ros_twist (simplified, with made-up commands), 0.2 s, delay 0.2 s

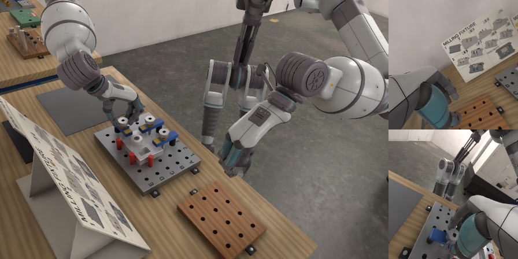R 406 -428 100, -1 1 -100, -56 83 2, 24, tips 21 36 153, 33 79 154, 9 81 154. L 666 -86 226, 0 0 -100, -71 71 0, 28, tips 22 -34 153, 34 -82 155, 9 -82 154. Camera 1188 -231 755, -76 4 -64, -4 99 12

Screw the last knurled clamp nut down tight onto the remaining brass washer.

right_twist: {linear: {x: -0.006, y: 0.001, z: 0.000}, angular: {x: 0.02, y: 0.00, z: -0.87}}
right_gripper: {position: 0.009}
right_thumb: {thumb_x: 0.000, thumb_y: 0.000, thumb_z: 0.000}
right_index: {index_x: 0.000, index_y: 0.000, index_z: 0.000}
right_middle: {middle_x: 0.000, middle_y: 0.000, middle_z: 0.000}
left_twist: {linear: {x: 0.000, y: 0.000, z: 0.000}, angular: {x: 0.00, y: 0.00, z: 0.00}}
left_gripper: {position: 0.028}
left_thumb: {thumb_x: 0.000, thumb_y: 0.000, thumb_z: 0.000}
left_index: {index_x: 0.000, index_y: 0.000, index_z: 0.000}
left_middle: {middle_x: 0.000, middle_y: 0.000, middle_z: 0.000}
